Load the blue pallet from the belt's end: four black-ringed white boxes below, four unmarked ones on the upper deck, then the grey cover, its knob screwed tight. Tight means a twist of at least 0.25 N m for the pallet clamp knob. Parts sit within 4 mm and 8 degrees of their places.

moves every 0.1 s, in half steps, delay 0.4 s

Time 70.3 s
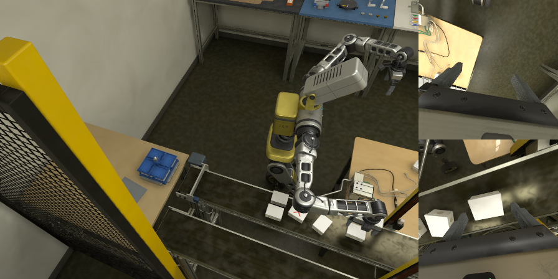C553 R644847370500600500589500455096e574792384 L721801551500600500526500597110e676764604

hold
R497516501
R496530499
R496534499
R497532501
R500526500
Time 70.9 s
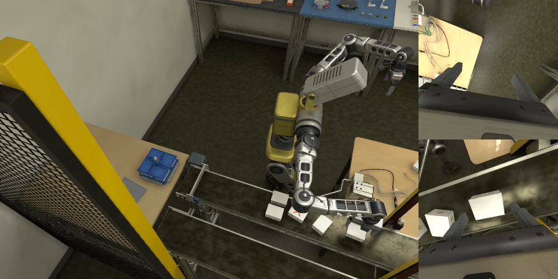C553 R644848371500600500589500455096e574792384 L721801551500600500526500597110e676764604

R500520500
hold
hold
hold
hold
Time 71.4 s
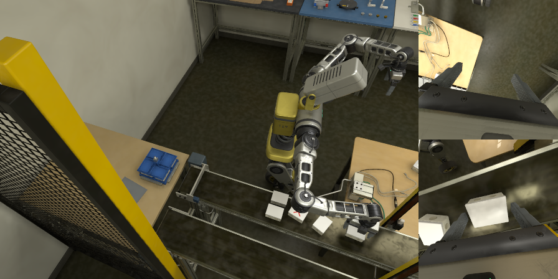C553 R644856370500600500589500455096e574793384 L721801551500600500526500597110e676764604

R500500500500500500474
hold
hold
hold
hold
hold
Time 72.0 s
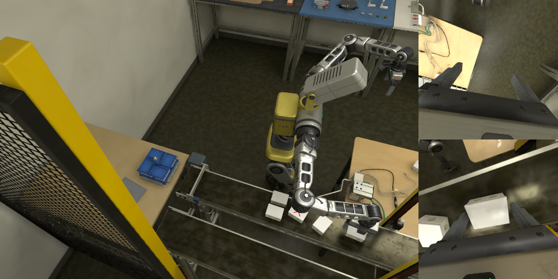C553 R644856370500600500589500455079e574793384 L721801551500600500526500597110e676764604

R494474498500502500500
R482448498500504500500
R454442493500510500500
R428448488500516500500
R415456484500520500500
R409464485500520500500e427482538
R407472484502520501500
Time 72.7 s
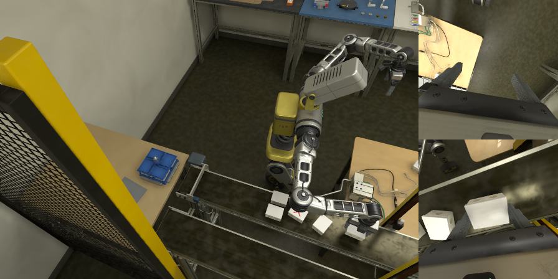C553 R641849370500600500588500453079e571791384 L721801551500600500526500597110e676764604

R406476483502522501500
R405478484500522500500
R406478485500522500500
R406476483500522500500
R406478483500520500500e456494548
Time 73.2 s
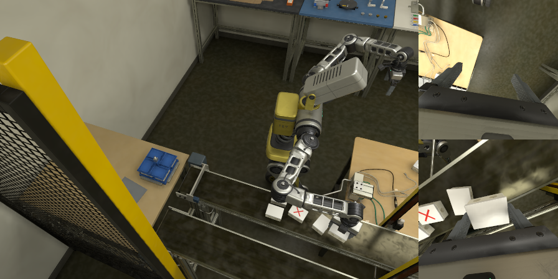C553 R614838365500600500576500435079e549784396 L721801551500600500526500597110e676764604

R405478484499520502500e463496545
R409478485501520503500e468498541
R422482487502518501500e475498534
R440488489500514500500e483496525
R468492493
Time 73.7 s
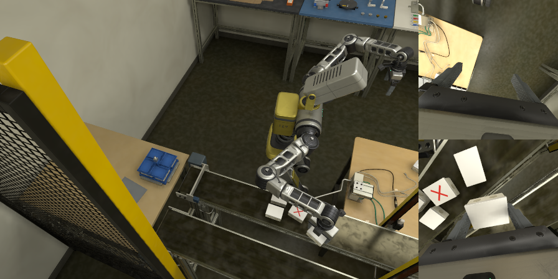C553 R588832360501600500561499421079e535781410 L721801551500600500526500597110e676764604

R491496499
hold
R500500500500502500500
hold
hold
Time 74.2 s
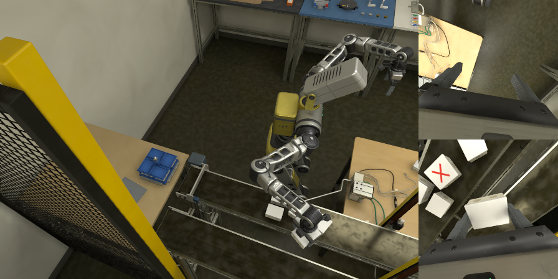C553 R574829358500600500553500415079e531781415 L721801551500600500526500597110e676764604

hold
B497500495
B493500486
B488500476
R497500501 L498498499 B483501466
B479501457
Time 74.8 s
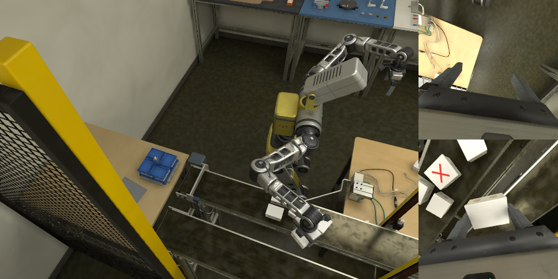C553 R574829358500600500552500415079e531781415 L721801551500600500526500597110e676764604

L498500499 B475501449
R497500501 B472501442
B469502436
L500500500 B466502431
B464502427
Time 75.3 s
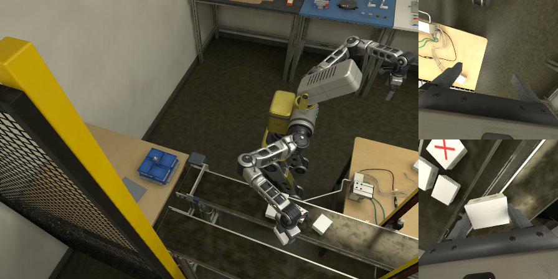C553 R551829363500600500543500410079e514781425 L718801540500600500536500593110e678764597

B463503423
B462503421
R499498502 B461503421
B462503423
B463503425
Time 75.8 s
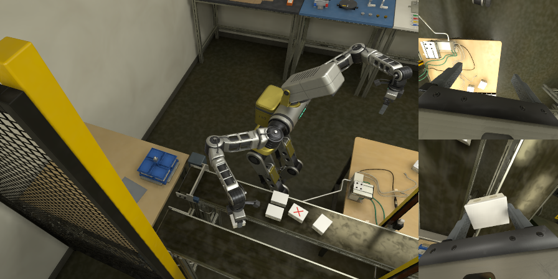C553 R498829386500600500519500402079e478781455 L704801514500600500558500581110e680764580

R503498499 B465502428
B467502432
B470502437
R503500499502500501500 B473502444
B477501453
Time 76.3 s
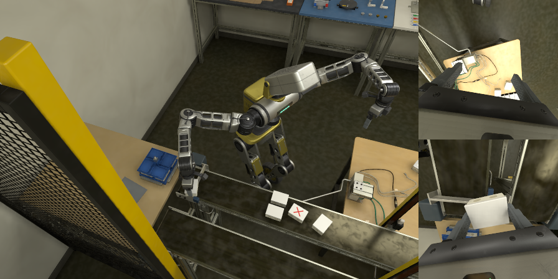C553 R441829434500600500486500401079e443781510 L677801489500600500581500558110e676764557

B481500461
L502500501 B486500470
R501498498 B490500479
B495500489
R502500497
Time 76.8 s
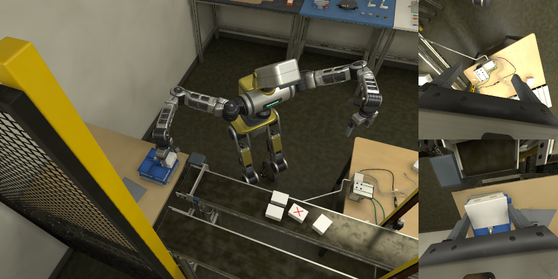C553 R416829471500600500467500406079e433780540 L658801477500600500591500540110e671764546

hold
hold
hold
hold
L502500501
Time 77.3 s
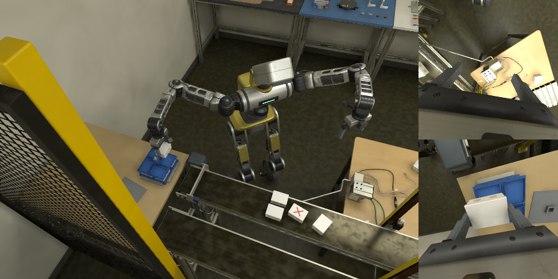C553 R409829484500600500460500408079e430780553 L650801475500600500594500534110e668764542

hold
L500500500
hold
hold
R504518498500502500500
R506538494500504500500
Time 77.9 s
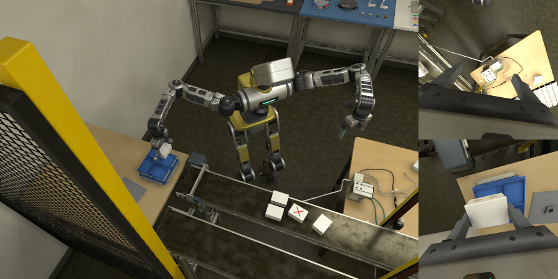C553 R409829484500600500460500408079e430780552 L651801475500600500594500534110e668764542

R503554495
R501562498
R500556500
R500546500
R502534501e498512499
R502524501e499514502
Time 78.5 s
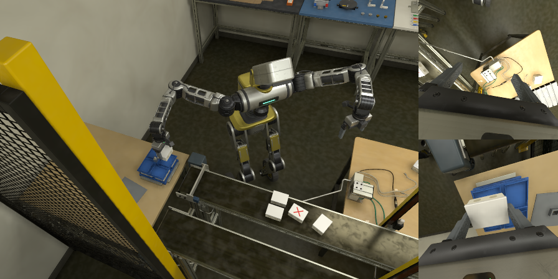C553 R409837483500600500459500409079e430782552 L651801475500600500594500534110e668764542

R500516500
R500512500
R500506500
hold
hold
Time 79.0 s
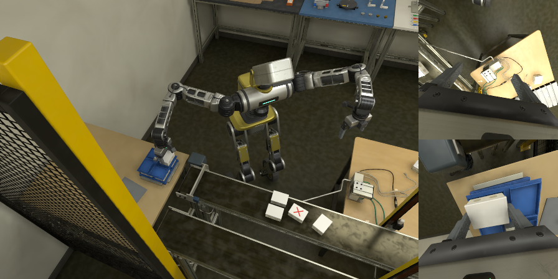C553 R410849483500600500459500409079e430785552 L651801475500600500594500534110e668764542

R500502500500500500510
R500502500500500500508
hold
hold
hold
hold
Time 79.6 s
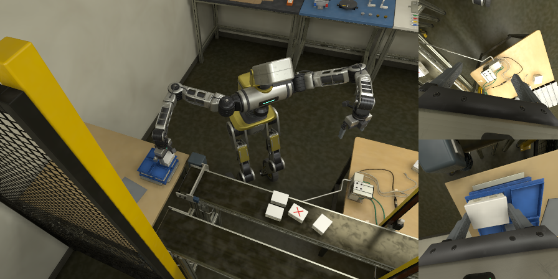C553 R410850483500600500459500409089e430785552 L651801475500600500594500534110e668764542

R505468496
R517440492
R548444479 L502500501
R579464461500500500482e493494478
R595482455e489500466
R598494455e487500458
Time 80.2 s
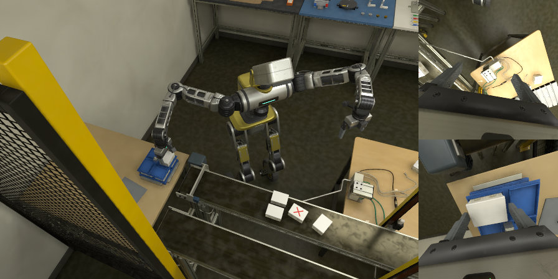C553 R411844482500600500459500409087e430783552 L651801475500600500594500534110e668764542

R599502453e485504447
R599506453
R599508453
R599508453
R599506453
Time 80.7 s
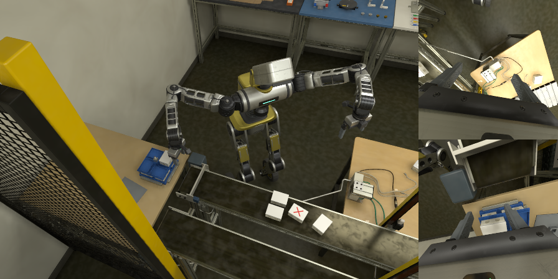C553 R436839471499600500459500409069e427783542 L651801475500600500594500534110e668764542

R599506453501498498500
R599506453
R598508455
R596508454
R599506453
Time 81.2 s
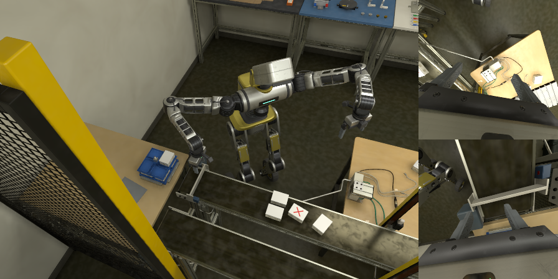C553 R461840459499600500459500409069e425785524 L651801475500600500594500534110e668764542

R599506453
R599508453e556530402
R599506453
R599506453
R598508455
